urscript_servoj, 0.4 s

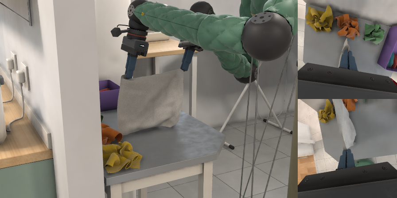R joints -2 5 -34 135 2 -101 30, 495 33 214, 40 28 -87, 17 -96 -23, 2. L joints 57 35 -75 112 49 -92 80, 709 73 215, 24 4 -97, 17 -99 1, 2. Torso joints 892. Base. Camera 1018 1443 560, -25 -92 -30, -96 27 -2
servoj([-0.0372, 0.0855, -0.6011, 2.3617, 0.0412, -1.7623, 0.5154]) # right
rq_move(251) # right
servoj([0.9951, 0.6171, -1.3112, 1.9461, 0.8622, -1.6066, 1.4037]) # left
rq_move(251) # left
set_torso([0.892])
set_base([0.000, 0.000, 0.0000])

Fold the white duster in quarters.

servoj([-0.0313, 0.0445, -0.7099, 2.2609, -0.0725, -1.7589, 0.5434]) # right
rq_move(254) # right
servoj([0.9459, 0.7038, -1.3159, 1.9520, 0.8596, -1.5336, 1.3562]) # left
rq_move(255) # left
set_base([0.000, 0.000, 0.0006])
